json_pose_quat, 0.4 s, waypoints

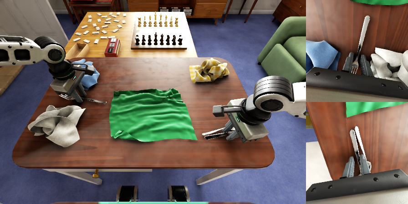R 300 -254 821, 0 0 -100, 99 16 0, 18. L 458 290 819, -1 0 -100, -98 18 0, 22. Base. Head 0 54. Camera 113 0 1261, 58 0 -81, 0 -100 0
{"right": {"position": [0.300, -0.254, 0.821], "rotation": [0.000, -0.647, -0.763, 0.001], "gripper": 0.018}, "left": {"position": [0.458, 0.290, 0.819], "rotation": [0.003, 0.642, -0.767, -0.001], "gripper": 0.022}, "base": [0.000, 0.000, 0.000], "head": [0.000, 0.948]}

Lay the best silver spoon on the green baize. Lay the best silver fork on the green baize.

{"right": {"position": [0.300, -0.254, 0.814]}, "left": {"position": [0.458, 0.290, 0.813], "rotation": [0.003, 0.642, -0.767, 0.000]}, "head": [0.000, 0.944]}
